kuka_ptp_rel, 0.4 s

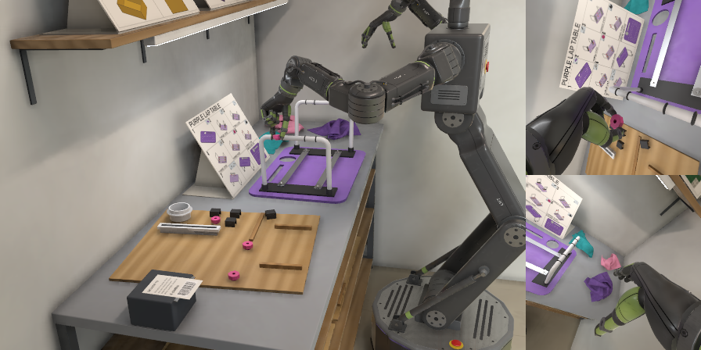R joints 51 79 -7 129 -94 103 -139, 353 -344 411, -1 0 -100, 100 -1 -1, 96, tips 15 -12 123, 21 106 124, 4 106 125, -13 107 122, -28 104 102. L joints 65 66 -58 106 64 -78 4, 495 358 237, -5 34 -94, -89 42 20, 14, tips 15 -26 124, 15 -65 125, 6 -45 63, -10 -42 56, -22 -42 51. Torso joints 466. Base. Camera -176 1847 742, 41 -84 -36, -91 -42 -5

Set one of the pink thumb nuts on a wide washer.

R: PTP_REL {A1 0.18, A2 -0.06, A3 -0.03, A4 0.05, A5 0.05, A6 0.14, A7 0.07}
L: PTP_REL {A1 1.73, A2 -9.97, A3 -1.48, A4 11.98, A5 -10.70, A6 -15.97, A7 27.47}
L: GRIP(0.0)
